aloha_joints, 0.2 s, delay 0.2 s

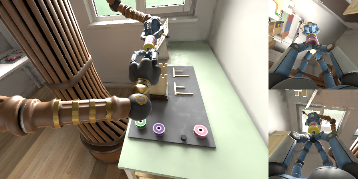R joints 103 49 -125 104 140 -67 -158, 431 -160 323, 5 100 6, -76 0 65, 19, tips 0 -19 179, 20 0 179, 0 20 179, -19 0 179. L joints -92 -47 56 109 136 -54 152, 440 36 337, -5 -100 0, 96 -5 26, 16, tips 0 17 179, 18 0 178, 0 -18 179, -18 0 179. Torso joints 542. Base. Camera 470 -690 602, -17 73 -66, 99 13 -11
[-1.611, -0.829, 0.976, 1.897, 2.373, -0.946, 2.655, 0.08, 0.000, 0.017, 0.179, 0.018, 0.000, 0.178, 0.000, -0.018, 0.179, -0.018, 0.000, 0.179, 1.793, 0.850, -2.185, 1.808, 2.448, -1.174, -2.760, 0.10, 0.000, -0.019, 0.179, 0.020, 0.000, 0.179, 0.000, 0.020, 0.179, -0.019, 0.000, 0.179, 0.542, 0.000, 0.000, 0.000]

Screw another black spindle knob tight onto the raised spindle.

[-1.609, -0.827, 0.975, 1.897, 2.375, -0.947, 2.654, 0.00, 0.001, 0.001, 0.170, 0.007, 0.000, 0.173, -0.001, 0.004, 0.166, -0.003, 0.000, 0.170, 1.791, 0.831, -2.196, 1.823, 2.438, -1.150, -2.753, 0.02, 0.000, -0.007, 0.172, 0.002, 0.000, 0.169, 0.000, 0.003, 0.169, -0.001, 0.000, 0.169, 0.542, 0.000, 0.000, 0.000]
